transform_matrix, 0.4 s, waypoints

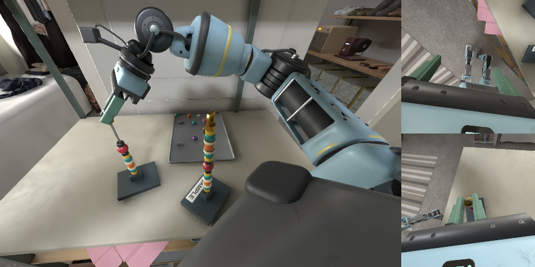R 538 -90 277, 19 66 -73, 96 -26 1, 18. L 318 181 287, 0 0 -100, 0 -100 0, 110. Base. Head -43 40. Camera 182 -57 462, 56 -52 -65, -68 -73 0
right matrix: 0.189 0.964 0.185 0.538 0.704 -0.264 0.659 -0.090 0.684 0.006 -0.729 0.277; gripper: 0.018
left matrix: 1.000 0.000 -0.001 0.318 0.000 -1.000 0.000 0.181 -0.001 0.000 -1.000 0.287; gripper: 0.110
base: 0.000 0.000 0.000
head: -0.747 0.704

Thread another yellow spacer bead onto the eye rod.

right matrix: 0.189 0.965 0.184 0.538 0.703 -0.264 0.660 -0.091 0.686 0.005 -0.728 0.216; gripper: 0.014
left matrix: 1.000 0.000 -0.001 0.318 0.000 -1.000 0.001 0.181 -0.001 -0.001 -1.000 0.287
head: -0.744 0.704
